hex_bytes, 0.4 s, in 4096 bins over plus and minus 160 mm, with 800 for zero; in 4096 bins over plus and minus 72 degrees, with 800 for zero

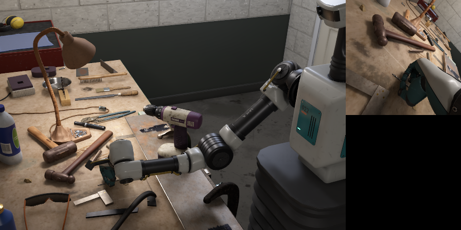R -221 903 1119, 0 100 1, -52 -1 86, 0, tips 18 37 107, 19 52 108, 6 43 74, -10 40 66, -21 39 60. Camera 1800, 1 48 88, 100 -1 0

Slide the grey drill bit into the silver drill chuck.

7FF7FF807800800800FFF80B83D7ED8077DC7E28028007B68027FE7CD80280B7D1
